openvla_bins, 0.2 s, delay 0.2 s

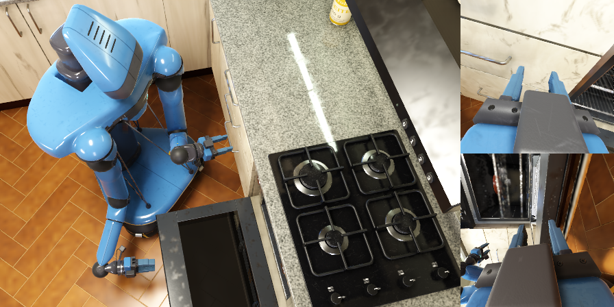R -351 503 1959, 98 -3 20, -13 67 73, 44. L -14 -44 1893, 89 -23 39, 39 83 -40, 50. Camera 2338, 2 -44 -90

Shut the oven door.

133 132 156 146 135 123 119 128 128 128 128 128 128 136
